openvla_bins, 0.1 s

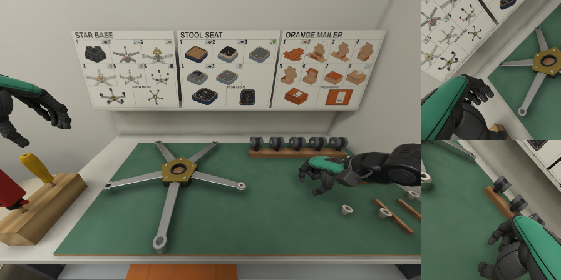R 314 142 446, 1 80 60, -28 -57 77, 21, tips 15 22 124, 15 72 126, 6 44 74, -10 40 66, -21 39 59. L -364 -19 308, 0 85 53, -20 52 -83, 62, tips 15 -8 124, 21 -85 126, 4 -85 125, -12 -86 122, -27 -88 109. Base. Head 0 20. Camera 433, 0 -84 -54

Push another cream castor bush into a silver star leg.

144 134 121 127 128 129 55 128 128 128 128 128 128 128 128 128 128 128 128 128 128 128 128 128 128 128 128 128 164 128 128 128 128 128 128 128 128 128 128 128 128 128 128 128 128 128 128 128 128
